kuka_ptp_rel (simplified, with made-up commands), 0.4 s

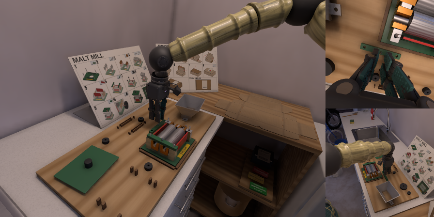R joints 127 30 39 92 -55 -63 42, 813 -214 982, -1 0 -100, 5 100 0, 15. Torso joints 610. Base. Camera 519 312 1363, 40 -77 -50, -86 -50 9

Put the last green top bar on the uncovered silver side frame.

PTP_REL {A1 -0.27, A2 0.10, A3 0.13, A4 0.12, A5 -0.31, A6 0.13, A7 0.21}
SET_torso({t1 1.4})
